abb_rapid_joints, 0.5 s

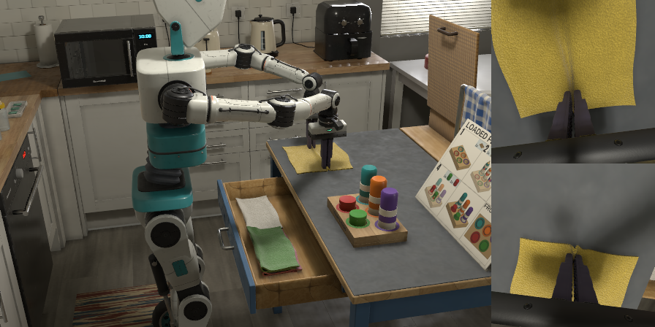R joints 81 1 -92 48 -93 79 -44, 573 0 877, 1 7 -100, -100 -2 -1, 4. L joints 87 27 -102 67 93 -76 -49, 570 192 876, 0 0 -100, -100 -2 0, 5. Torso joints 402. Base. Camera 3 -1851 1776, 13 90 -42, 99 -16 -3
T_ROB_R: MoveAbsJ [80.8,0.6,-91.8,47.8,-93.3,79.2,-43.7], vmax, fine, tool0;
T_ROB_R: g_MoveTo 4.1;
T_ROB_L: MoveAbsJ [86.6,27.1,-102.3,67.0,92.9,-76.0,-49.1], vmax, fine, tool0;
T_ROB_L: g_MoveTo 5.1;
Set_torso [402.1];
Set_base [0.0,0.0,0.0];

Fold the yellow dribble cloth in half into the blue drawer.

T_ROB_R: MoveAbsJ [80.5,0.8,-91.8,48.0,-93.2,79.2,-43.9], vmax, fine, tool0;
T_ROB_R: g_MoveTo 60.0;
T_ROB_L: MoveAbsJ [86.5,27.0,-102.3,66.8,92.8,-75.9,-49.2], vmax, fine, tool0;
T_ROB_L: g_MoveTo 5.9;
